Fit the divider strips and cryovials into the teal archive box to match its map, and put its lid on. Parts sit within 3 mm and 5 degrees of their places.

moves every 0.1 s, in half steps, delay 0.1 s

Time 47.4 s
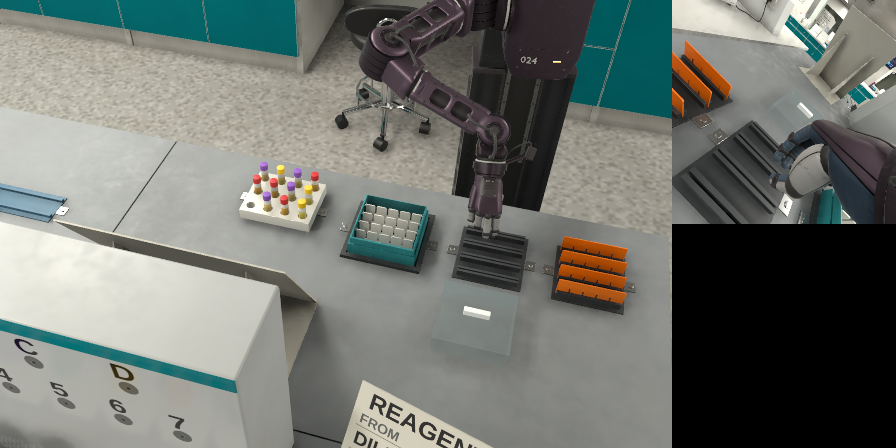C546 R577772511505600503482504402013t512527604i520552605m505553605r491534556l482533550e523705566

R628498497499508502500e629458434
R627498495497508503500e644448444
R627496495497510505500e642468457
R628496497497510505500e630500469
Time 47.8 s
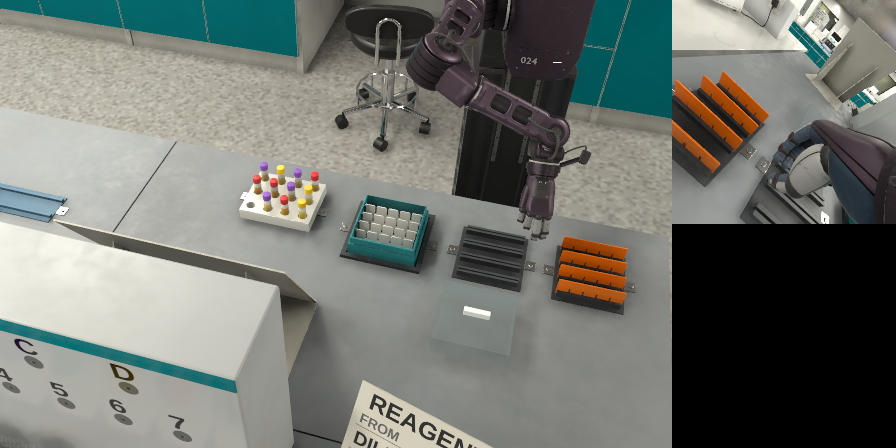C546 R601772510502600501476502403013t512527604i520552605m505553605r491534556l482533550e547699552

R620498497499506502500e608524479
R603498497
R575498499
R538498502
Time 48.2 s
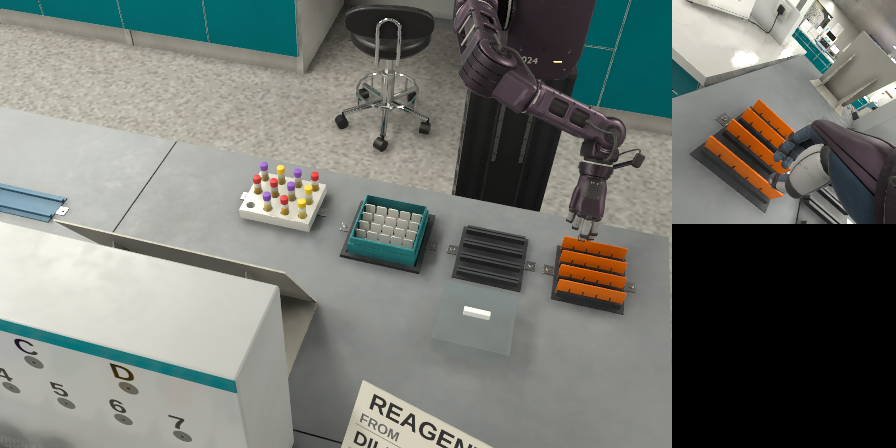C546 R624771508500600501471501404013t512527604i520552605m505553605r491534556l482533550e570701547

hold
hold
R501500502
R502504501
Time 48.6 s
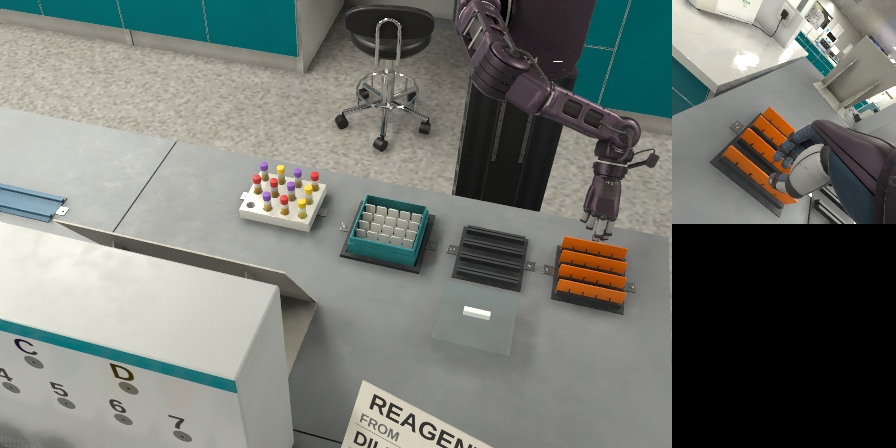C546 R629771508500600500472500404013t512527604i520552605m505553605r491534556l482533550e574702547

R502520501e499524498
R501536502e497546497
R501542502
R501534502
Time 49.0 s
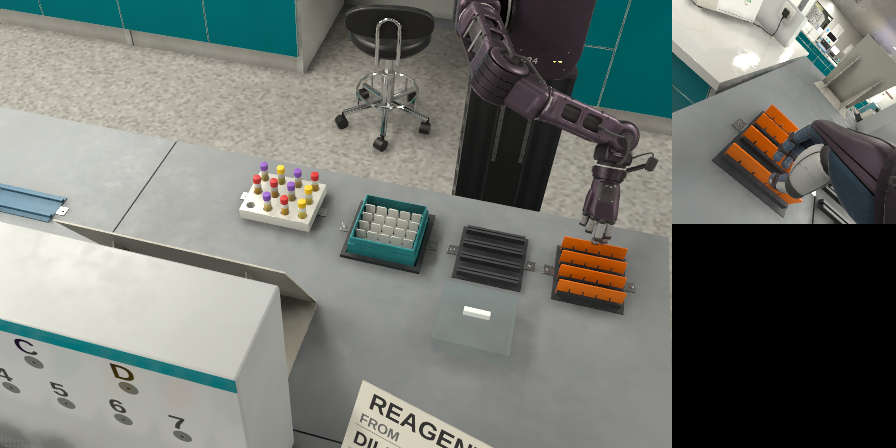C546 R629775508500600500472500404013t512527604i520552605m505553605r491534556l482533550e574706547

R501520502
hold
hold
hold
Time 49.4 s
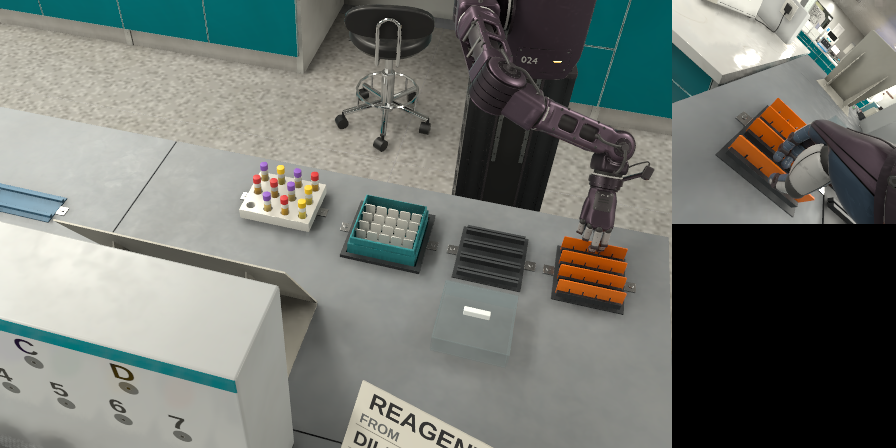C546 R629779508500600500472500404013t512527604i520552605m505553605r491534556l482533550e574710547

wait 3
R501500502
hold
hold
Rt500504500i500496500m500495500
hold
Rt500505500i500495500m500495500
Rt500505500i500495500m500495500
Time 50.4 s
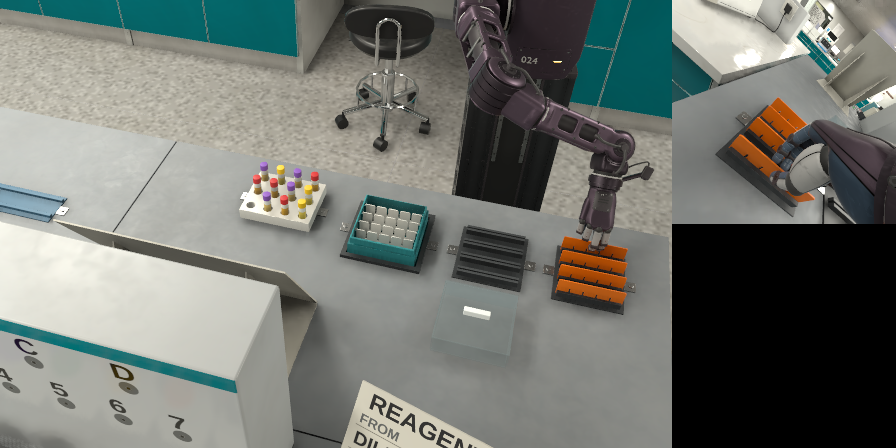C546 R629779508500600500472500404006t512530604i520549605m505548605r491534556l482533550e574710547

Rt500504500i500495500m500495500
Rt500505500i499495500m500495500
R501488502t500503499i499499500m500499499
R501468502t501508497i499498499m500498498r500500498l500500499e496470501
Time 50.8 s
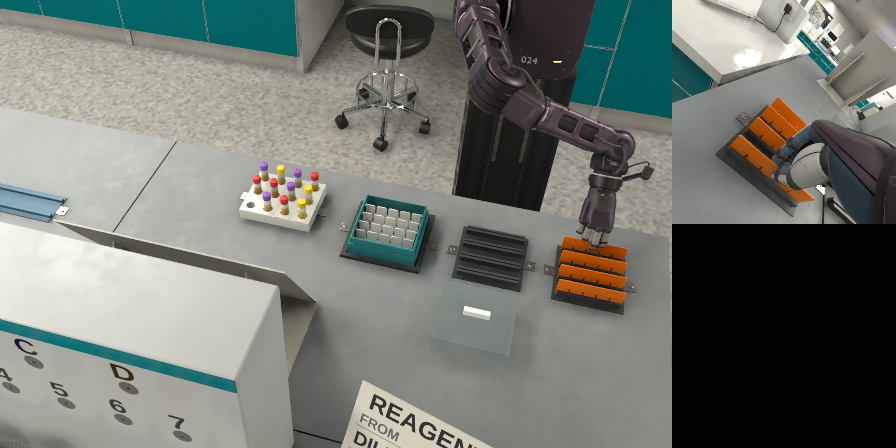C546 R629779508500600500472500404000t512532605i520544606m505544606r491534556l482533550e574710547

R492442502t502513494i499496497m500496496l500500498e495436504
R478418504m499495497r500500497e486402510
R451424510498496501500t501511496i498494498m499493497l501500498e463398517
R423452514498488501500r500500498l501500498e426428519
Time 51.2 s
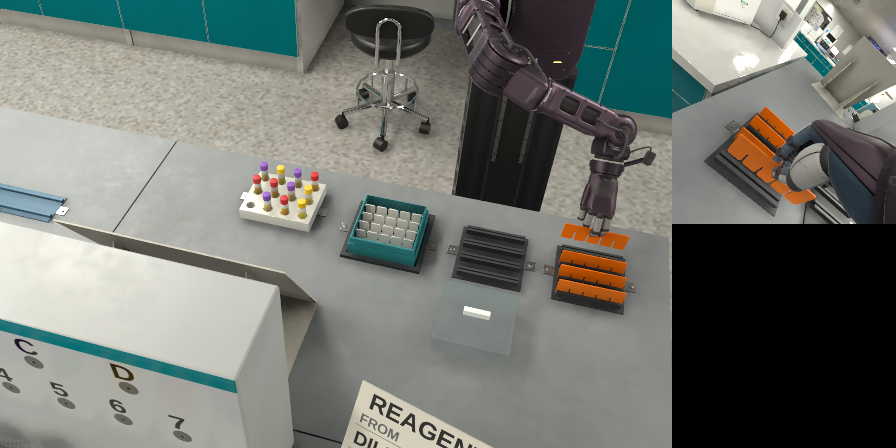C546 R626768509500600500472500404000t513535604i520545605m505545605r491534553l482533548e573700547

R403480517500476500500i498493498r500500498e398462521
R401494516501466502500r500500498l500500498e385482527
R403498517499460502500e383488536
R407500518498460501500m500495498r500500498l500500498e384494544
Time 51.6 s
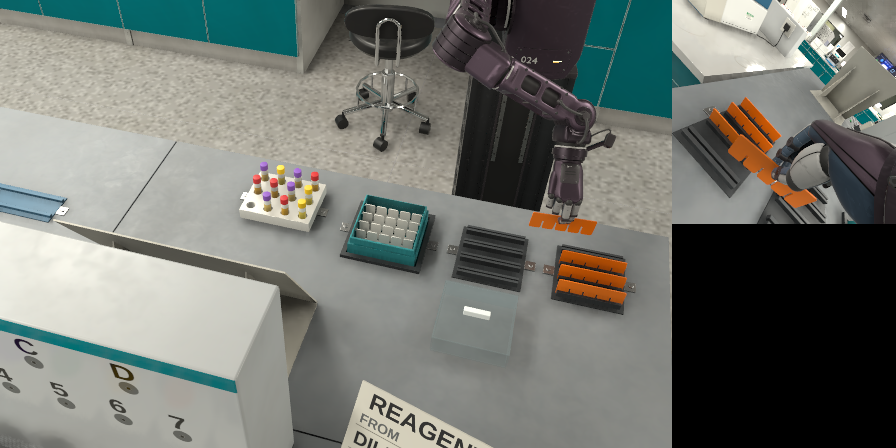C546 R608764511500600499489499401000t512534604i519544605m505544605r492534551l482533546e555689552

R407500518498458501500e386494553
R407500516498458501500e383510563
R405500517498458501500m499494497r500501498l500501499e385526570
R407500516498460501500e388532580
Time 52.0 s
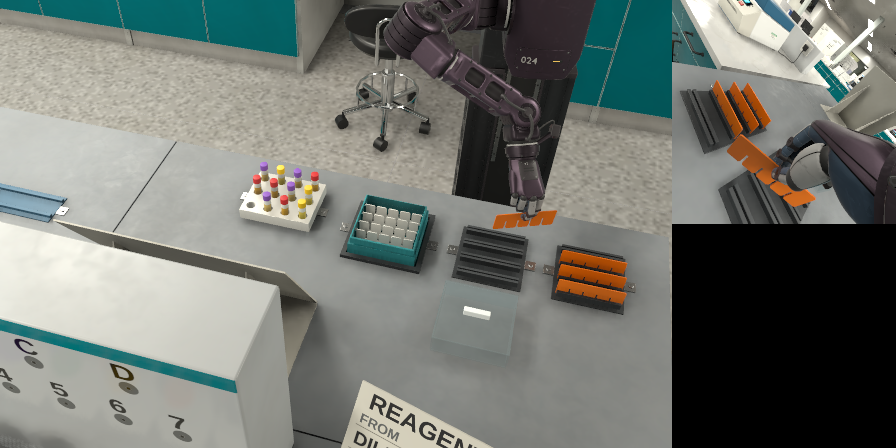C546 R590764515500600497517497402000t512534604i520544605m505544606r492534549l482533544e533689562

R407498516496458501500e401532584
R407500516498458501500e415532587
R405500517499458502500e427536586
R405500517499458502500e437538585
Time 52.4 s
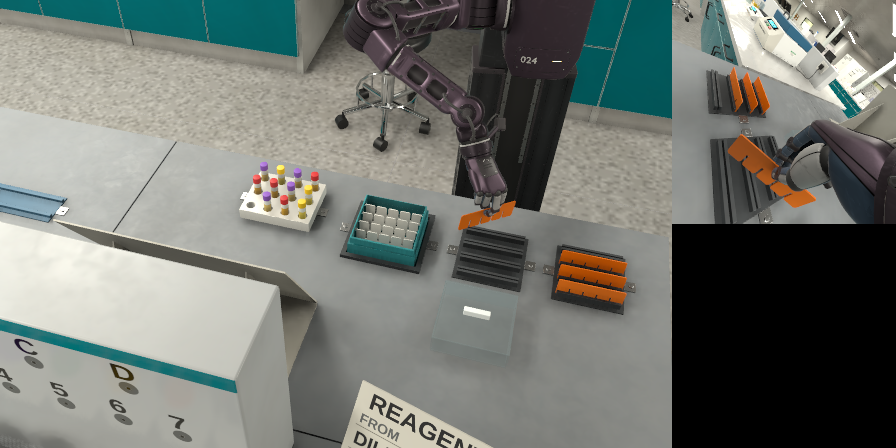C546 R571764518501600495544495410000t512534604i520544605m504544605r492535548l482534544e513695578

R406498514496456501500e451530576
R406498514496456501500
R406500514496456501500
R407500516499456502500
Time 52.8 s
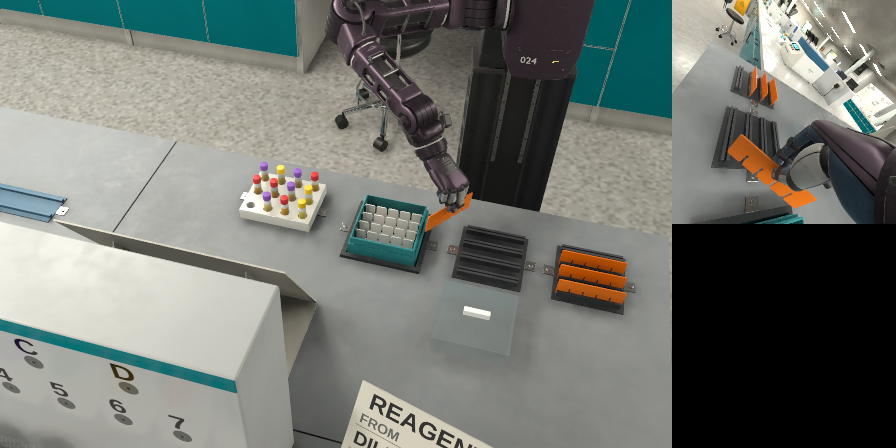C546 R552764521502600494567494426000t512534604i520544605m504544605r492535548l482534544e503701593

R407500516498456501500
R407498516496456501500
R407498516496456501500
R406500514496456501500
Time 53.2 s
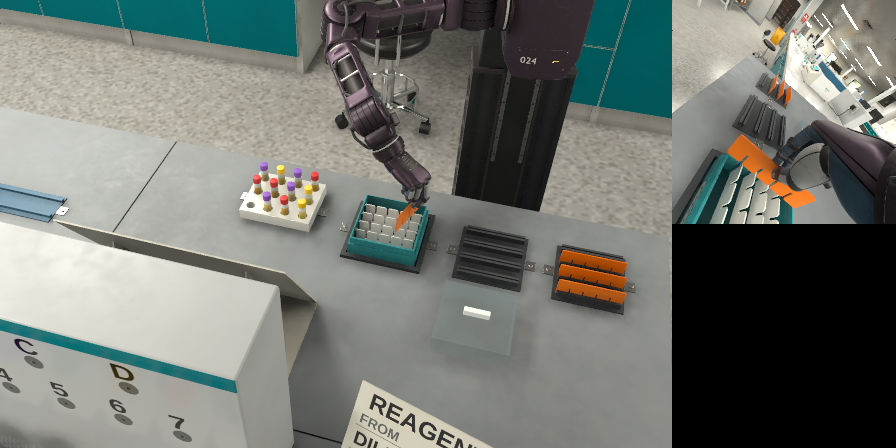C546 R533764524504600492585493448000t512534604i520544605m504544605r492535548l482534544e500707600

R415502514498462501500e506506484
R424502511499470502500e507500481
R446504509499480502500t500511496i499495498r500501499l500501499
R471510506
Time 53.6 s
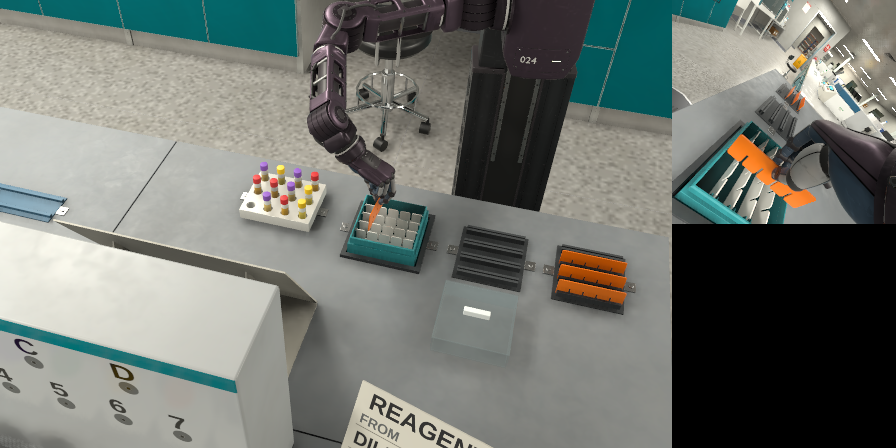C546 R517764526506599491595492469000t512534604i520544605m504544605r492535548l482534543e500709599

R490512503
hold
R502500499501500502500
R502498501
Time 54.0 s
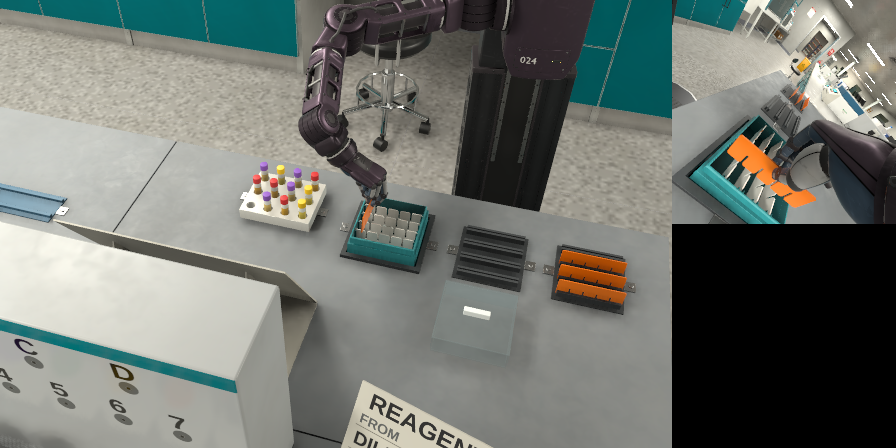C546 R514766527506599491596492472000t512534604i520544605m504544605r492535547l481535543e501710597

hold
hold
R504500499501498496500
R504502499502496491500
R504506499
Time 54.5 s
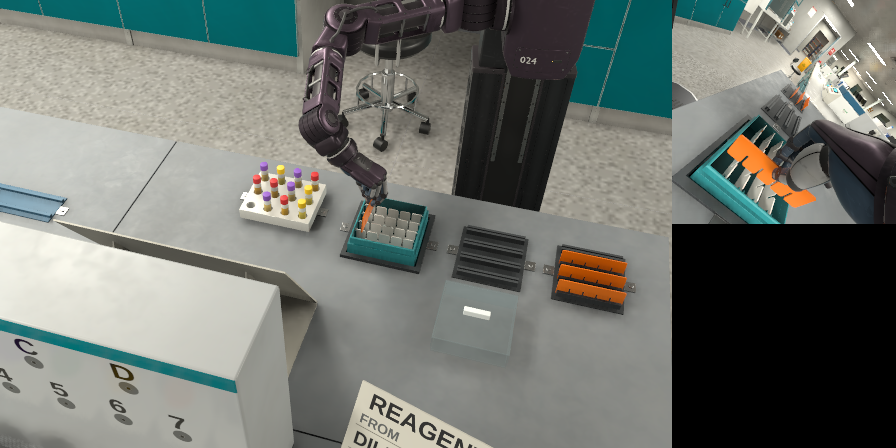C546 R514766527506599492596492472000t512534604i520544605m504544605r492535547l481535543e501710597

R502510499501498498500
R502512501
R502512501
R503510503
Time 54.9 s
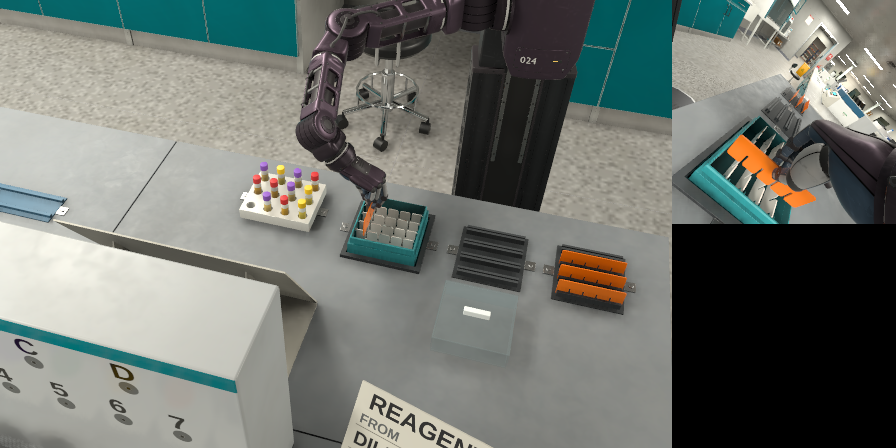C546 R514768526509599493596489474000t512534604i520544605m504544605r492535547l481535543e502711595

R503510503
R503512503
R502518501502500499500
R501528498506500498500
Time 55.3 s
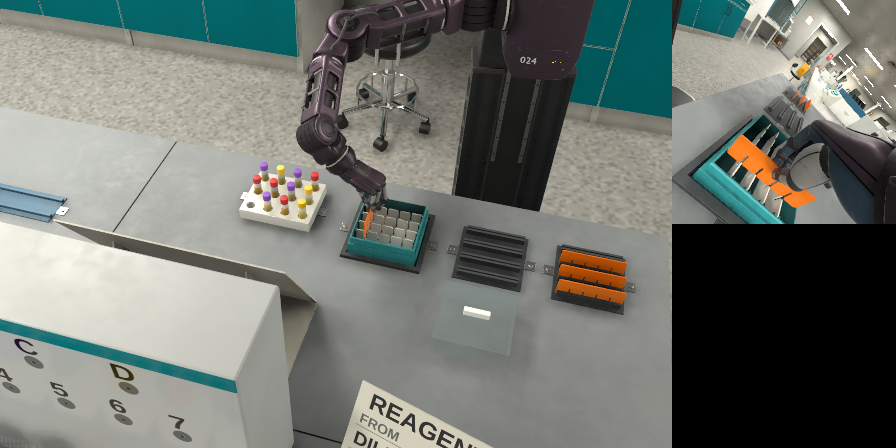C546 R515770527509599493596489474000t512534604i520544605m504544605r492535547l481535543e502712595

R501534496508500498500
R501528496508500498500
R501516498506500498500
hold
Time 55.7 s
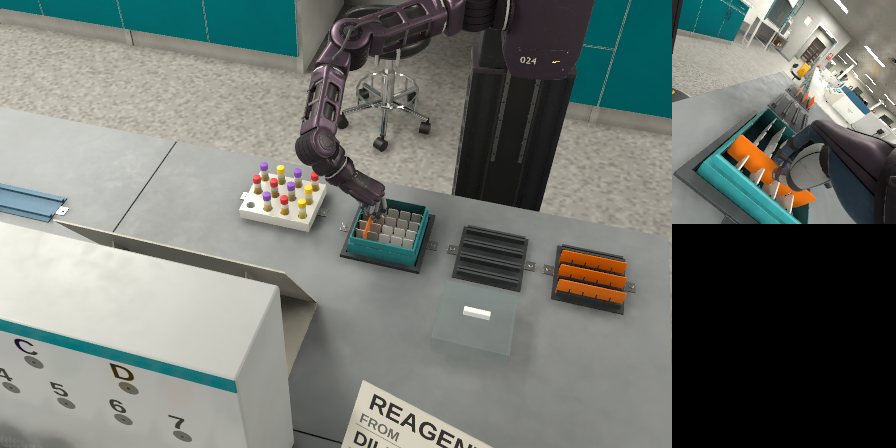C546 R514776526511599497596489473000t512534604i520544605m504544605r492535547l481535543e504715591

hold
hold
Rt500510497m500495497r500501500
Rt500504499i500498499m500498499
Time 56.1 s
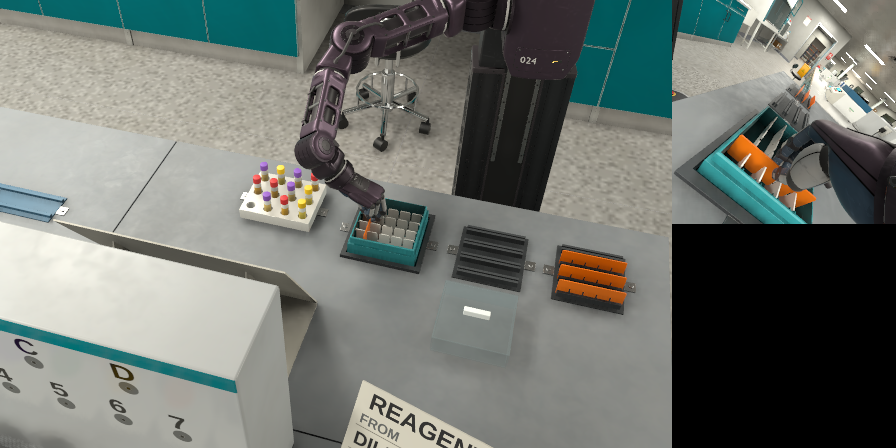C546 R514777526512599499596489473000t512534604i520544605m504544605r492535547l481535543e504716590

R502498501t500499500i500501500m500501500r500499500
Rt500498500i500503500m500503500r500499500
Rt500496500i500505500m500504500
Rt500493500i500507500m500507500r500500501l500500501
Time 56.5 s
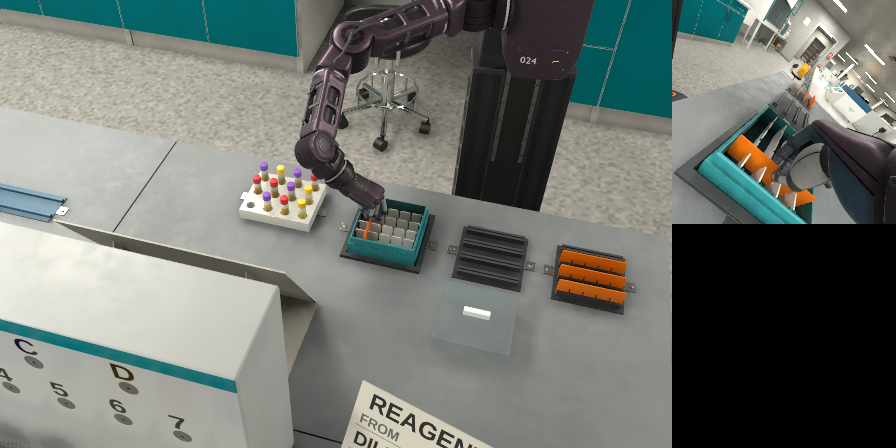C546 R514777526511599499596489473000t512533605i520545605m504545606r492535547l481535543e504716590

Rt501495500i500505500r500499505l501498505
Rr500499504l500499503
Rm501501500l501498503
R502492501r500499503l501499503
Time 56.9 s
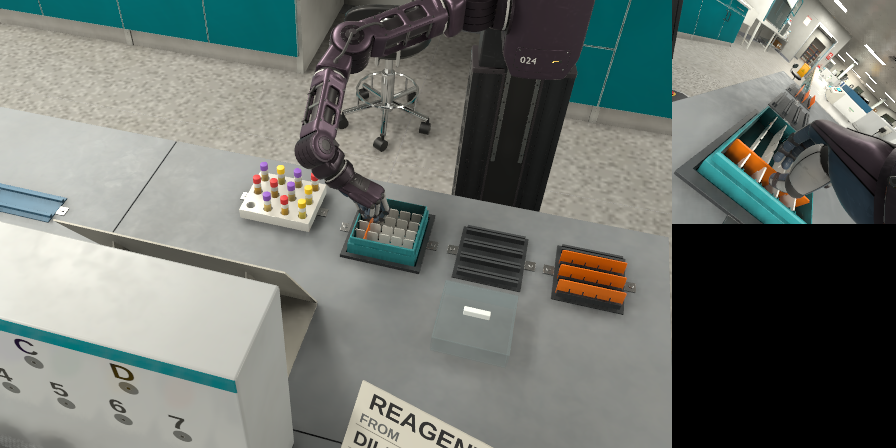C546 R514777526511599499596489473013t512527605i520552605m504552606r492534551l482534546e504716590

R502484501
R508476500499502496500
R514474498496502493500r500500502l500500501
R518484499495502491500l500500501
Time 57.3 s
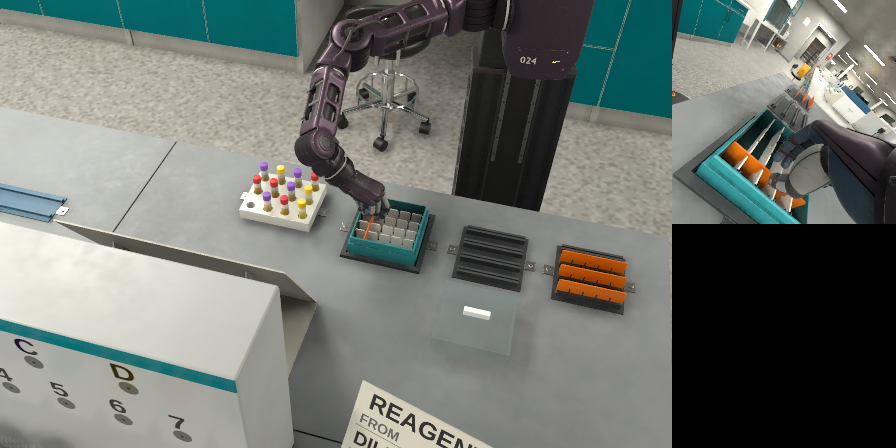C546 R515774526512599498595488473013t513527604i520552605m505553606r492533554l483533549e504715591

R516498499496502493500
R510512499
R504520501
R502520501
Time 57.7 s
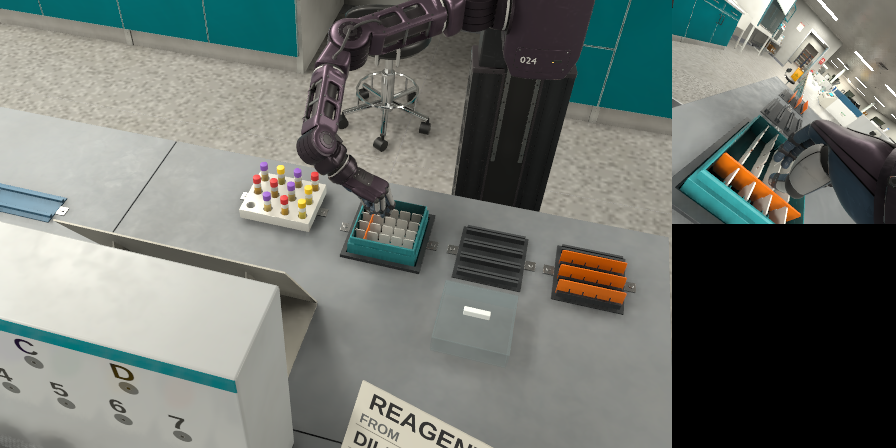C546 R517773525517599496594483472013t513527604i520552605m505553606r492533555l482533550e503715592

R501514502
R501506502
R502502501
hold
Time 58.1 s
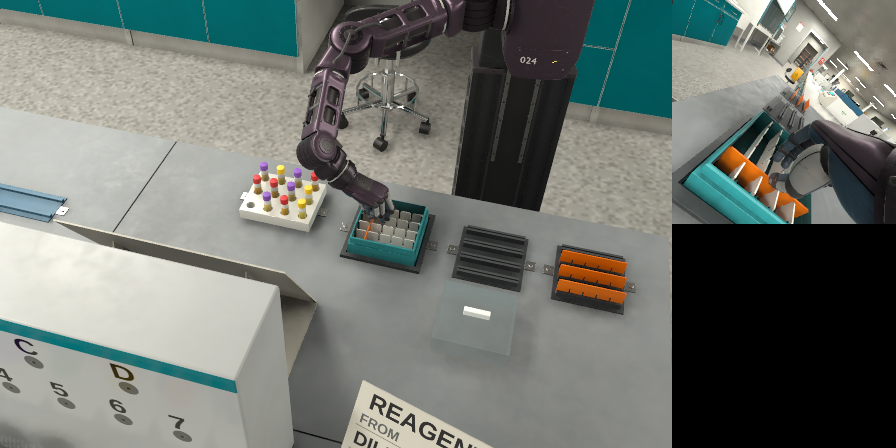C546 R517776525517598496594483472013t513527604i520552605m505553606r492533555l482533550e504717591

Rt500499500
hold
R502500501
R502496501e500494500
R504492501e500490500
R508486500t500498501
R522482496t500499500
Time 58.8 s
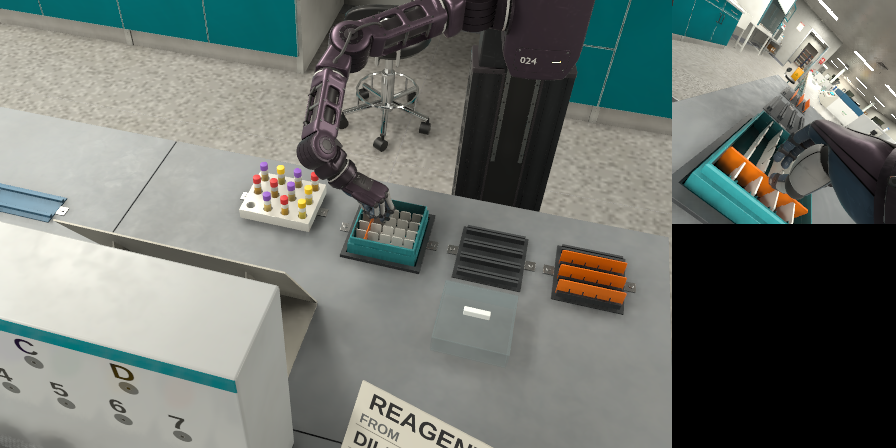C546 R517776525517599496594483472013t512527604i520552605m505553606r492533555l482533550e504716591

R547482491500504500500
R570484484500512500500t500501500
R584490482502524501500
R588494481503534503500e495482510
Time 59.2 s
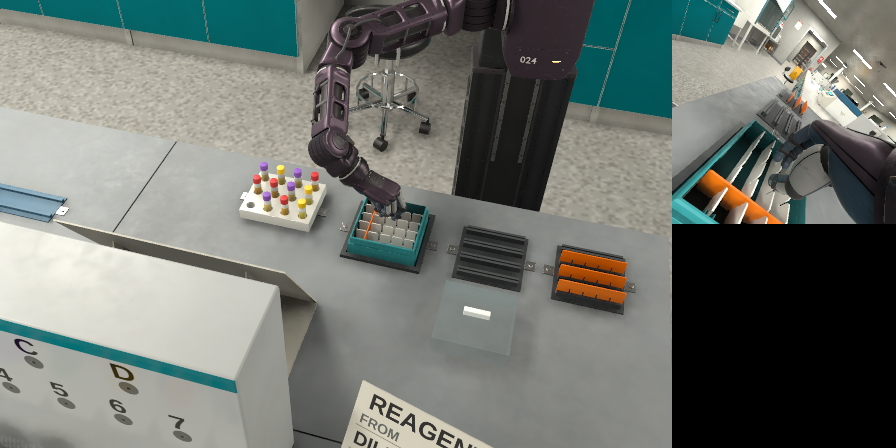C546 R525773523516599495594483469014t512526604i520552605m505553606r492533555l482533550e503714592

R589498483503540503500e495478505
R590498480503542503500
R590498480502544501500
R590498480502542501500
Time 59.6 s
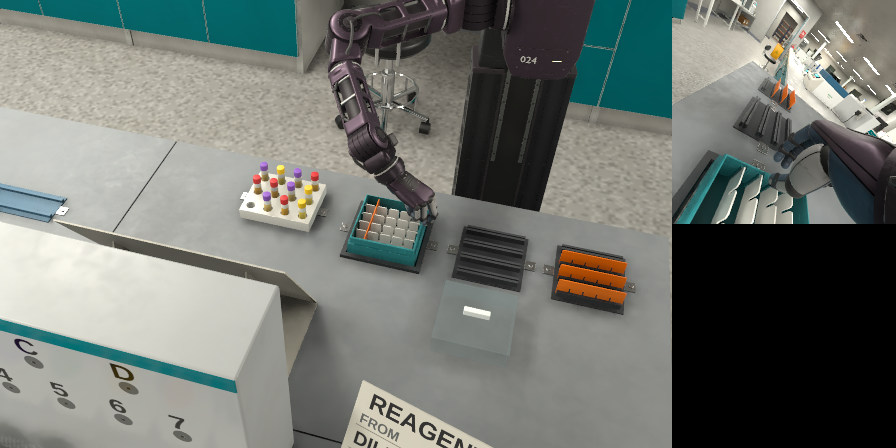C546 R541773519513599495583486446013t512526605i520552605m505553606r492533555l482533550e503710593

R586498482502540501500
R584498482502538501500e543428440
R571498486502534501500e551424440
R558498492504528501500
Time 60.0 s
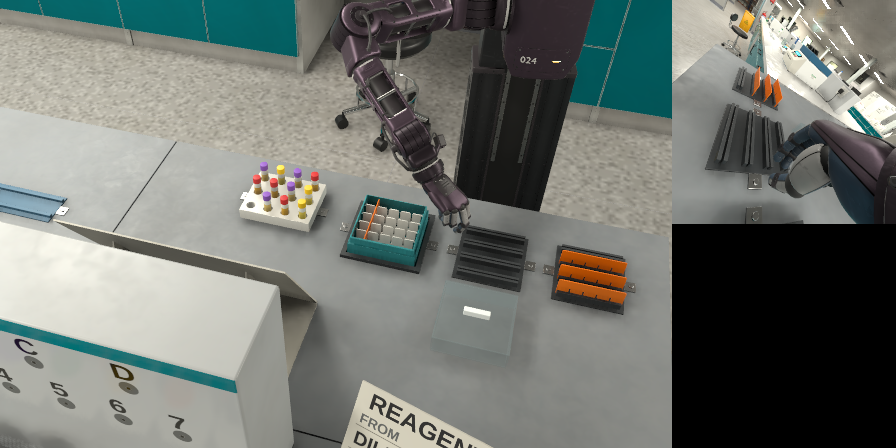C546 R558773515510599494566489426013t512526605i520552605m505553606r492533555l482533550e508700584

R552498493504524501500e525488470
R555498490502526501500e508532479
R568498483502532501500e513548471
R579498479502540501500e529548456
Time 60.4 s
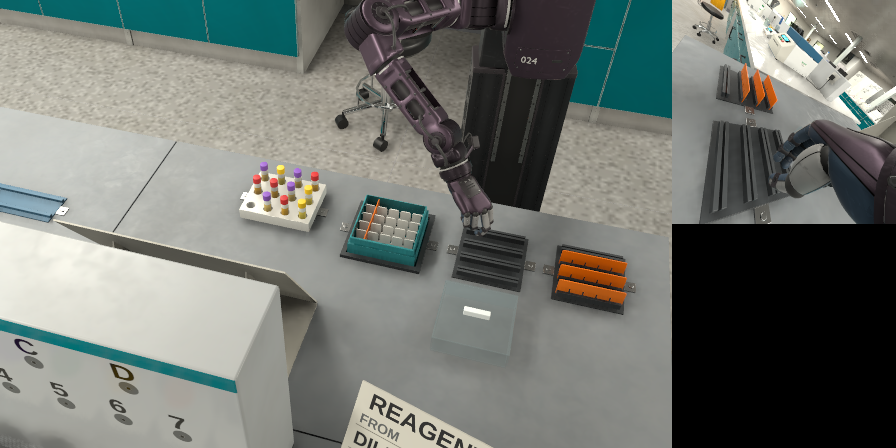C546 R569773513508600495553492415013t512526605i520552605m505553606r492533555l482533550e514696577

R588498479502542501500e552532441
R590498478502542501500e567526435
R590498478503542503500e579514434
R590498480503542503500
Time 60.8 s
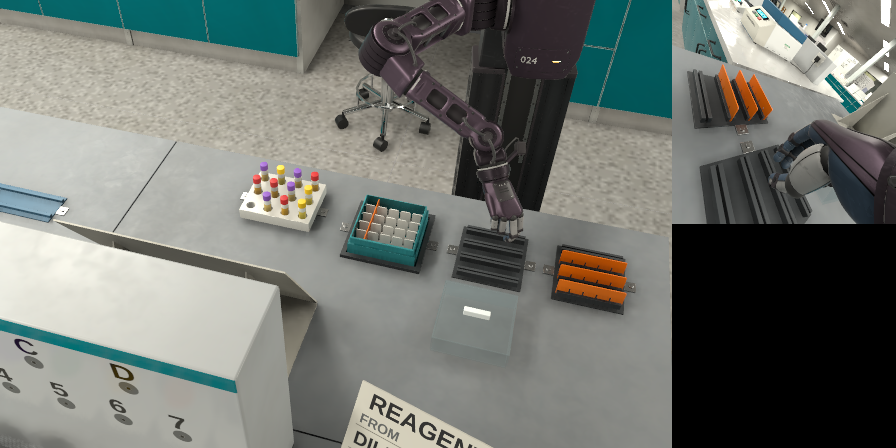C546 R584773509505600496529494404013t512526605i520552605m505553606r492533555l482533550e523703566

R588498481503542503500
R588498481503542503500e607504444
R588498481503542503500e611494453
R590498480503540503500e619500460
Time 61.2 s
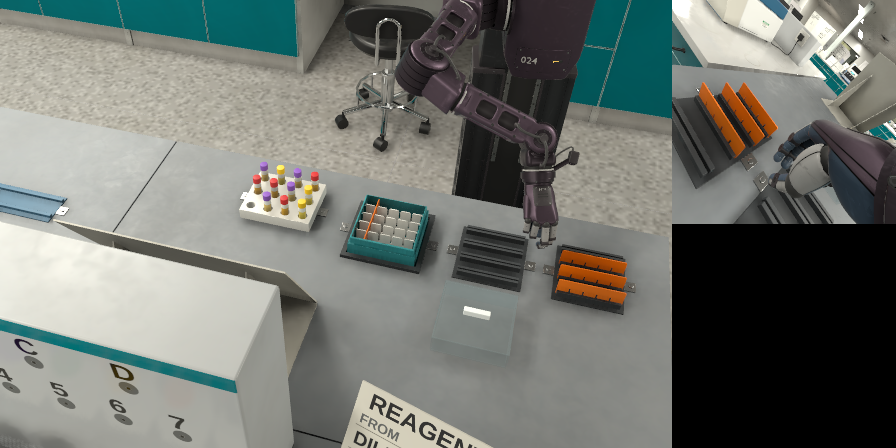C546 R601772505502600498500498400013t512526605i520552605m505553606r492533555l482533550e541705554

R588500481503540503500e618508470
R584504482502534501500e617502479
R579520486e607504488
R563528488500506500500e574518496
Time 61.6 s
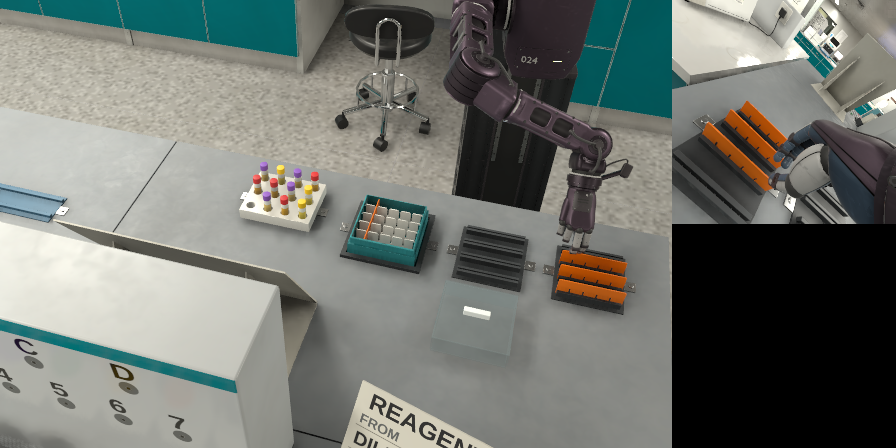C546 R618773501500600500474500403013t512526605i520552605m505553606r492533555l482533550e564705547

R536534494e539536497
R514528498
hold
R501504502
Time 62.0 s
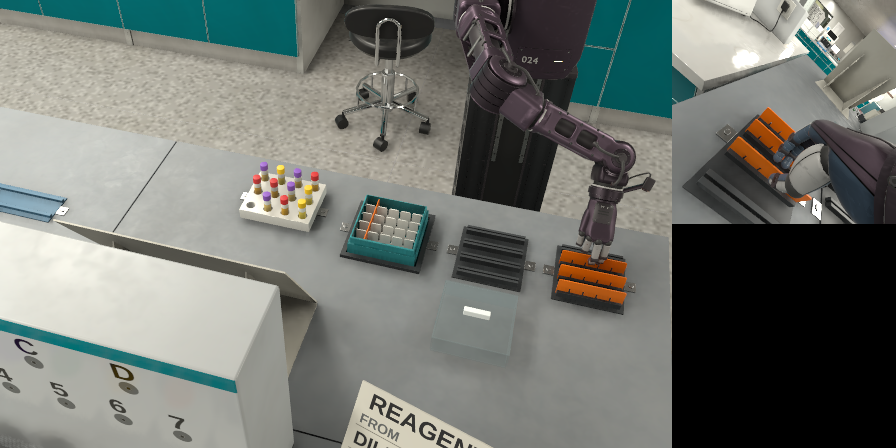C546 R626779499500600501471501404013t512526605i520552605m505553606r492533555l482533550e574710547

hold
hold
Rt500506500i500495500m500494500
hold
Rt500506500i500495500m500494500
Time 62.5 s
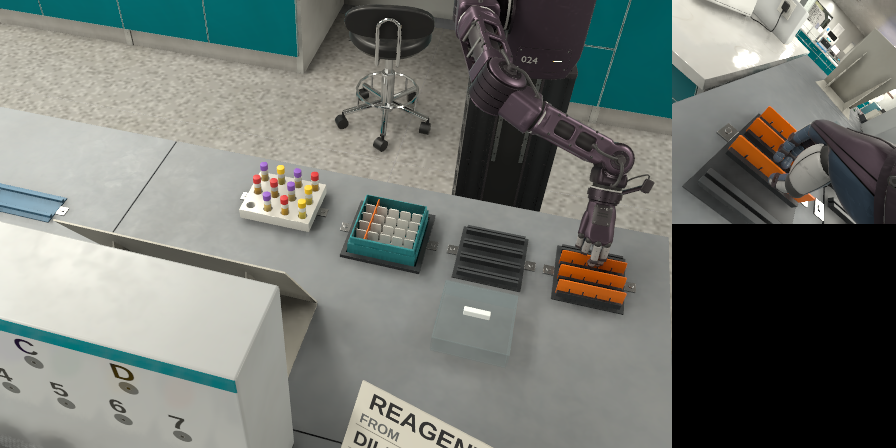C546 R626779499500600500472500404011t512527605i520551605m505551606r492533555l482533550e574711547

Rt500506500i500494500m500494500
R501490502t500505500i500495500m500495500
R501472502t500503499i500499499m500498499
R495446504t501508496i499498498m499497497r500501499l500500499e488458501
